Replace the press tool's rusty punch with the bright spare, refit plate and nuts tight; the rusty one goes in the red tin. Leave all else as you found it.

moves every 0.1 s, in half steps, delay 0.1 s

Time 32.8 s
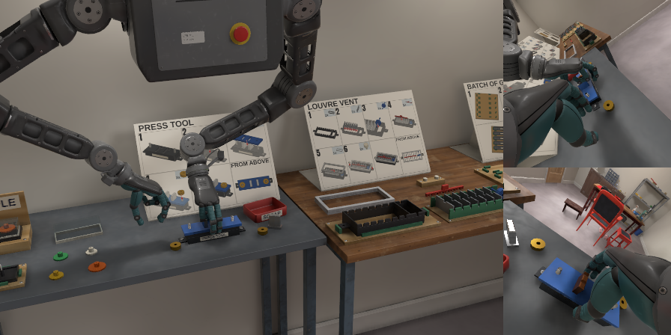C522 R467675586500600500531500405064t514507624i524586625m506586625r490541566e531593640 L428664575500600501406500467038t515480624i523427625m506427625r490460566e339561539

L500502500
hold
hold
hold
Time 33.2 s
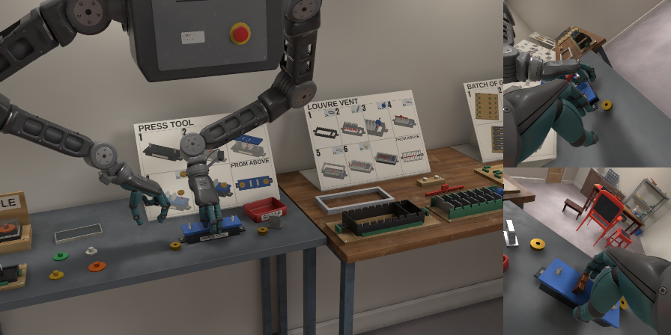C522 R467675586500600500531500405064t514507624i524586625m506586625r490541566e531593640 L427664575500600500405500470038t515480624i523427625m506427625r490460566e339561540

R498500501500502500500
R496498505500504500500
hold
hold
hold
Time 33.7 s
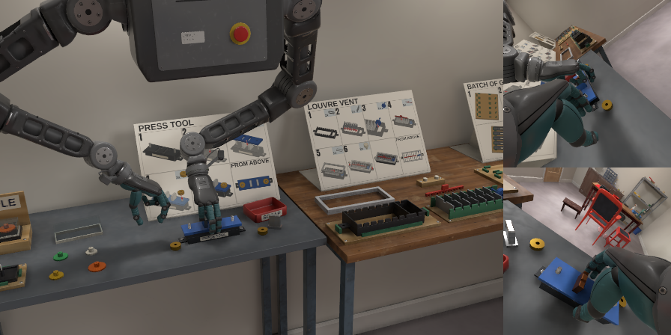C522 R467675586500600500529500404064t514507624i524586625m506586625r490541566e531592640 L427664575500600500405500470038t515480624i523427625m506427625r490460566e339561540

Rt501507500i500493500m500494500 Lt500495500i500505500m500505500
Rt501513500i500487500m500488500 Li500510500m500510500
Rt500512500i500487500m500488500 Lt500495500m500504500
Rt500501500i499500500m500501500 Lt500495500i500504500m500504500
Rt500507499i499498499m500500499r500500499 Lt500496500i500502500m500503500
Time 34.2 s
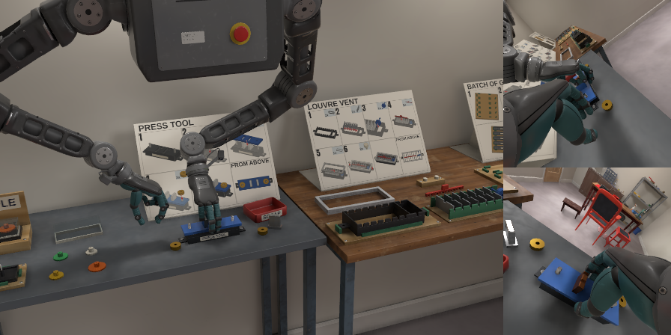C522 R467675586500600500529500404048t515514625i524577625m506578625r490541566e531592640 L427664575500600500405500470025t515475624i523436625m506434625r490460566e339561540

Rt501516497i499495499m500496498r500500497 Lt500496500
Rt501520497i499491499m500492498 Lt500495499i500503500r500500499
Ri499490499r500500497 Lt500499500i500499500m500499500r500501500
Rt502520496i499486498m500489498r500500497 Lt501492498i500503499m500503499r500500499
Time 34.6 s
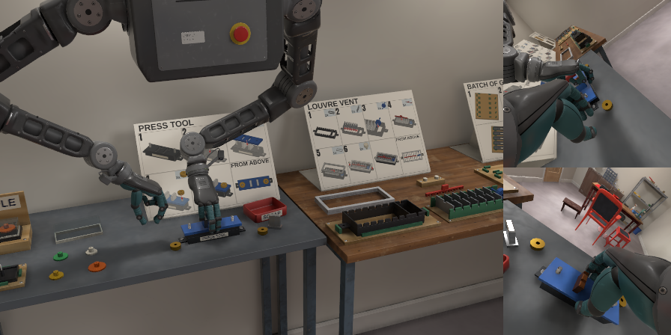C522 R467675586500600500529500404047t515517624i523579625m506579624r490541563e531592640 L427664575500600500405500470018t515470624i523437625m506437625r490460566e339561540

R498494499m500488498 Lt500501500i500499500m500500501r500500501
R498488499t502520496r500500497 Lt500501500
R500476500t501521496m499490498 Lm500499501
R500466500i499488498r500501497
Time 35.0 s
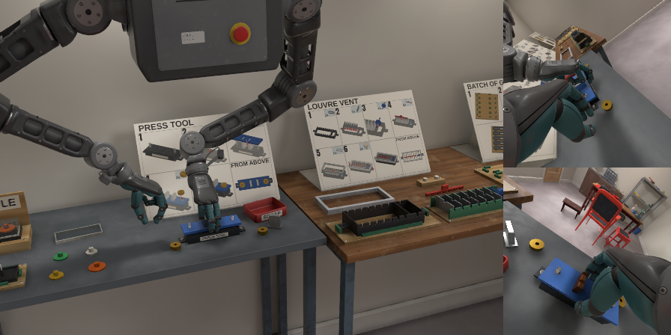C522 R466673586500600500529500404047t515516624i524577625m507578625r490541560e532592641 L427664575500600500405500470017t515469624i523437625m506437626r490460566e339561540

R500460500
R502460501 L502500501
R512462503m500490498r500501498 L510500503
R529468509 L525500507
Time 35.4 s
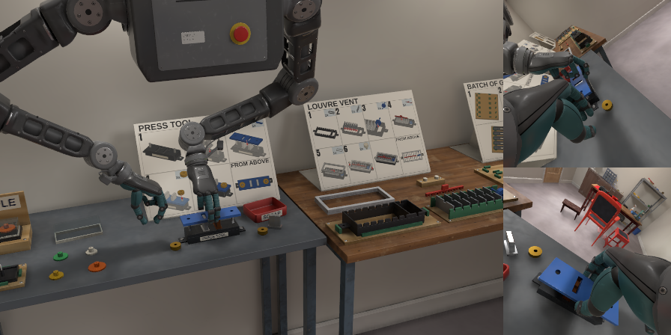C522 R467666586500600500529500404047t515516624i524577625m506578625r490542557e533591643 L427664575500600500405500470017t515469624i523437625m506437626r490460567e339561540

R563480519 L553500518
R594490528 L581500524
R615496534 L598500529
R623498536 L603500533
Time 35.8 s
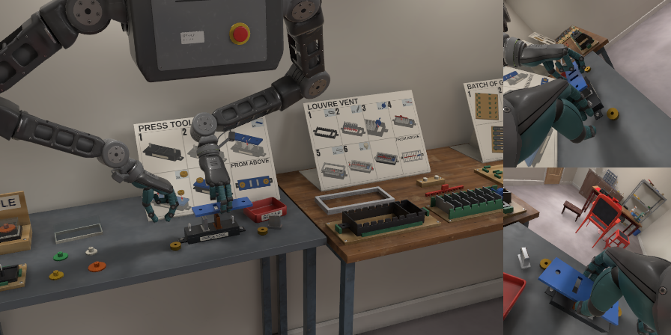C522 R478662590500600500529500404047t515516624i524577625m506578625r490543556e545586646 L437664578500600500405500470017t515470624i523437625m506437626r490460567e344569541

R623500536 L605500533
R625500535 L605500533
R625500535 L596498528
R623498536 L580498526
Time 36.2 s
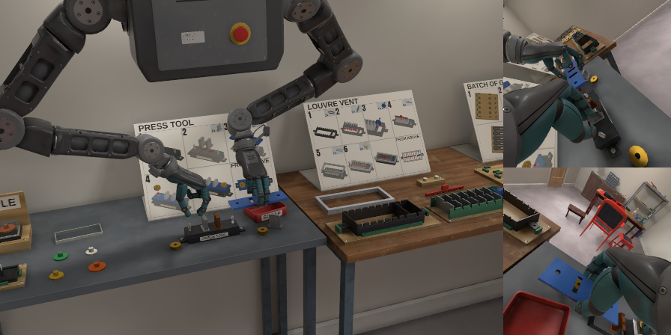C522 R507662598500600500529500404047t515516624i524577625m506578625r490543556e574571645 L461664586500600500405500470017t515470624i523437625m506437626r490460567e361589545

R623498536 L554500516
R621498536 L527500508
R617500535499500498500 L508500502
R607500532 L502500501
